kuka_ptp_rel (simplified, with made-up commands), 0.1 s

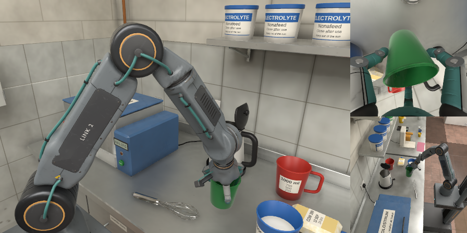R joints 36 28 118 49 33 -133, 520 -206 139, 47 16 -87, 66 59 46, 87, tips 0 -55 146, 44 25 146, -43 24 146. Torso joints 580. Camera -118 -526 659, 71 60 -37, 64 -77 0

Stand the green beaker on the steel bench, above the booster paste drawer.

PTP_REL {A1 0.36, A2 1.55, A3 0.02, A4 2.10, A5 -0.83, A6 -3.91}
GRIP(73.0)
